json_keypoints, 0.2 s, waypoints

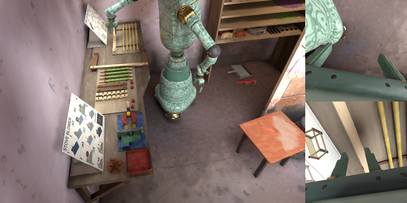R 493 -417 900, 4 1 -100, -90 43 -3, 40. L -22 361 636, 6 -4 -100, 8 100 -4, 110. Base. Camera 843 1576 2020, -23 -64 -73, -92 38 -4
{"right": {"points": [487.9, -418.5, 1020.2, 519.6, -430.0, 901.2, 465.6, -404.0, 899.4]}, "left": {"points": [-29.3, 366.6, 755.8, -17.0, 426.1, 633.6, -27.1, 296.6, 638.6]}, "base": [0.0, 0.0, 0.000]}

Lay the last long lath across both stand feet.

{"right": {"points": [476.7, -450.6, 1022.9, 506.8, -459.7, 903.3, 450.1, -439.9, 902.6]}, "left": {"points": [-29.1, 366.7, 755.7, -16.8, 426.2, 633.5, -27.0, 296.7, 638.5]}, "base": [0.1, 0.1, 0.000]}
